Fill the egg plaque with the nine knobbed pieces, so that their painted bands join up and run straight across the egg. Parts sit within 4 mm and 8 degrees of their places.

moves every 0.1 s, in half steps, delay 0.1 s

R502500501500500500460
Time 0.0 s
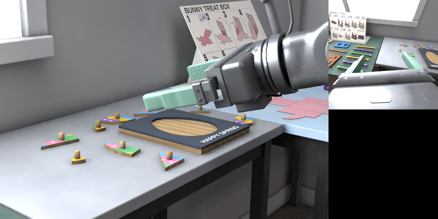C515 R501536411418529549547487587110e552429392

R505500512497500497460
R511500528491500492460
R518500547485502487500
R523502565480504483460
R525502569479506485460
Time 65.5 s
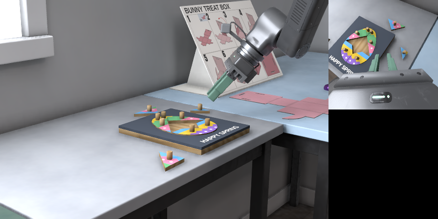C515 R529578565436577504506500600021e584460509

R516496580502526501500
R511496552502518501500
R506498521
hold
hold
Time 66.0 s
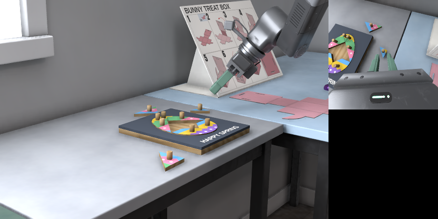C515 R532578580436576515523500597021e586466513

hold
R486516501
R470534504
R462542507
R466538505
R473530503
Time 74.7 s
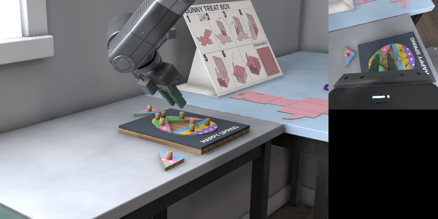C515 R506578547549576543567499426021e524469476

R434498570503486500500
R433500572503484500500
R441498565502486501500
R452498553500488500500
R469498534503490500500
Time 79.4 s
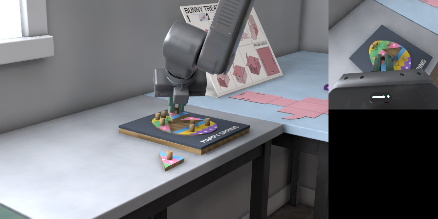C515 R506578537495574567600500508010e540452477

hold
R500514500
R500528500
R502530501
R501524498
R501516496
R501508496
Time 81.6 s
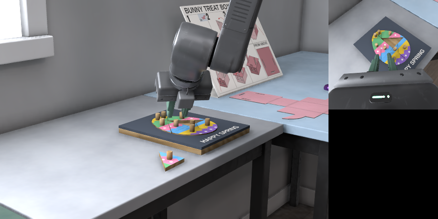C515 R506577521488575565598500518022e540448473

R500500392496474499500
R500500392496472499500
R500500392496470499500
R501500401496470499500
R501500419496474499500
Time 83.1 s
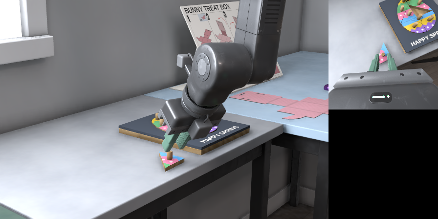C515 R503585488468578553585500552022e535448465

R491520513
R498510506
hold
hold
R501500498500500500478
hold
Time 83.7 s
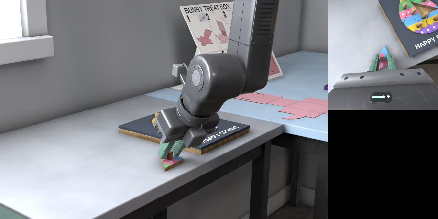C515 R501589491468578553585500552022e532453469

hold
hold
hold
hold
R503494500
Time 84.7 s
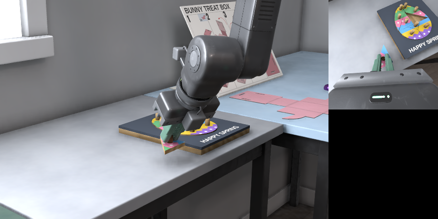C515 R502579494470577556588500547010e537446465

R511480546512534505500
R512492547513536503500
R514496549511536502500
R513496546511536502500
R513496546513536500500
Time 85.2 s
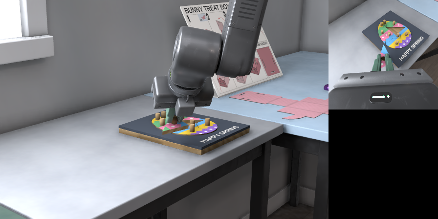C515 R505575507488571570599500517010e535445461

R513498546513534500500
R513498546513534500500
R513496546511536499500
R513496543510536498500
R514498541507536498500
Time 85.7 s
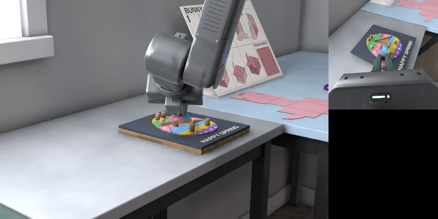C515 R508574519513563577599500483010e528452461

R514498541504538498500
R514498539503538500500
R513498537500536500500
R511498536496536502500
R511500533493536505500
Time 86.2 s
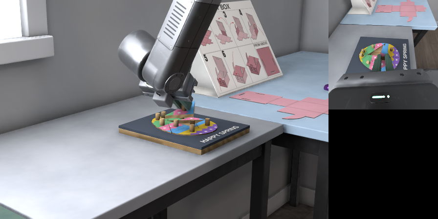C515 R511574531539561568587500450010e524458464

R512500532492534506500
R510500532491534508500
R509500529491534511500
R508502528491532511500
R505500525490532512500
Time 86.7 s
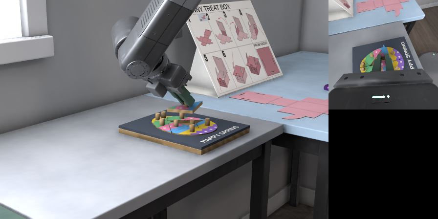C515 R514575539554570547566500425010e524463471

R505504522490530515500
R504512517492522512500
R502518510496514507500
R502514504499508504500
hold
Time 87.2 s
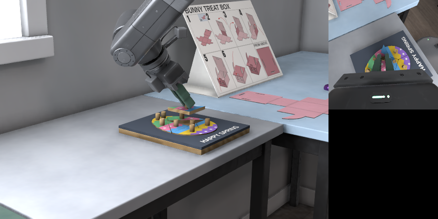C515 R514578544555578530548500412010e526468477

hold
hold
R500514497
R498528499
R500530500
R503524500
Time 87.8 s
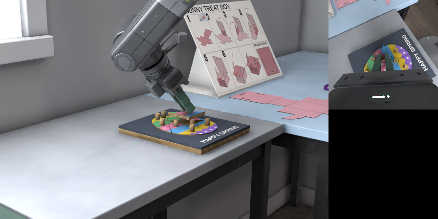C515 R514582544555578530548500412010e525470479

R504516498
R501508498
R501504498
R501502498500498500500
hold
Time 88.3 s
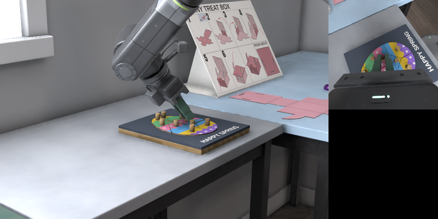C515 R515586544554578530548500412010e524473480

hold
R501498498500500500511
hold
hold
hold
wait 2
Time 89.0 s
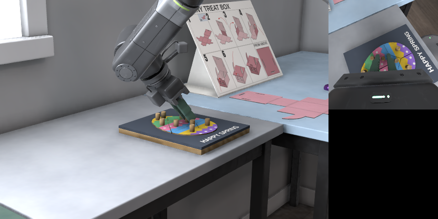C515 R515586544554578530549500413021e524473480

R501496498
R501482498
R500466497
R492454493
R487454491
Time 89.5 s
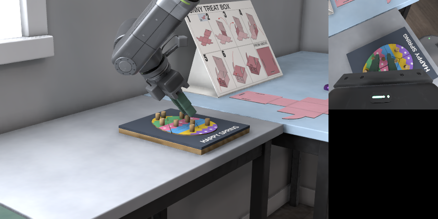C515 R514581544554578530549500413021e525471479

R490470494
R500488497
hold
hold
R484470488500500500540
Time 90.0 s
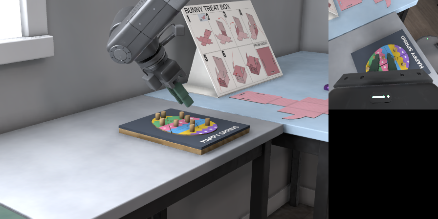C515 R513576543554578530549500413021e526467476

R464440480500500500540
R454422474500500500540
R457422473500500500540
R463432476500502500540
R472450481500502500540
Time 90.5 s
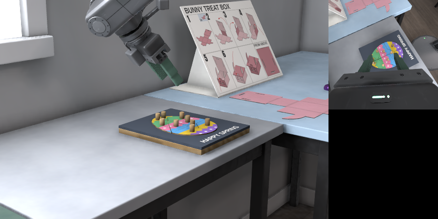C515 R503560538554578530549500413061e526461470

R484472491500500500540
R497490497500500500536
hold
hold
hold
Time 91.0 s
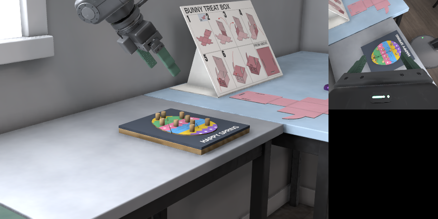C515 R500555536554578530548500412101e526459467

hold
hold
hold
hold
hold
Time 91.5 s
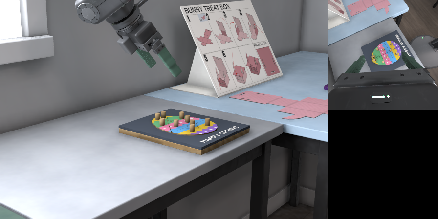C515 R500555536555578530548500412109e526459467

hold
hold
hold
hold
hold
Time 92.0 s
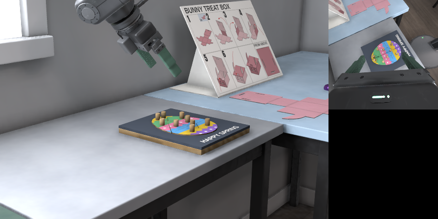C515 R500555536555578530548500412109e526459467

done
